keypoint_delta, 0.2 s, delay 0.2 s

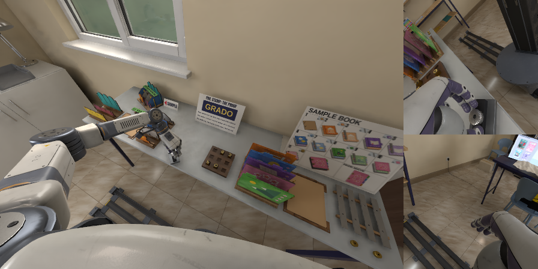R 656 471 -285, 38 92 -5, -15 0 -99, 96, tips 15 -12 123, 21 106 124, 4 106 125, -13 107 122, -28 104 102. L -155 623 389, -1 100 0, -78 0 62, 29, tips 15 -25 124, 24 -69 126, 6 -69 125, -10 -41 66, -21 -39 60. Base. Head 10 50. Camera 1426, 0 77 64, 100 0 0

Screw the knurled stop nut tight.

R500501500t500500500 L499500499486500463516499538t500501500i500500500m500500500r500500500l500500500 B500500500 E499500
